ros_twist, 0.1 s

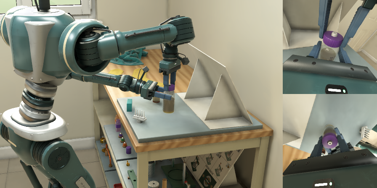R 510 -171 142, -1 -1 -100, -98 -21 1, 47. L 512 -174 103, 49 -85 -16, -86 -50 1, 53. Base. Camera -643 -1168 692, 65 67 -36, 72 -70 1

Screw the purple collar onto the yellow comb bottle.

right_twist: {linear: {x: 0.000, y: 0.000, z: 0.000}, angular: {x: -0.01, y: -0.06, z: -2.00}}
right_gripper: {position: 0.043}
left_twist: {linear: {x: 0.000, y: 0.000, z: 0.000}, angular: {x: 0.00, y: 0.00, z: 0.00}}
left_gripper: {position: 0.051}
cmd_vel: {linear: {x: 0.000, y: 0.000}, angular: {z: 0.00}}
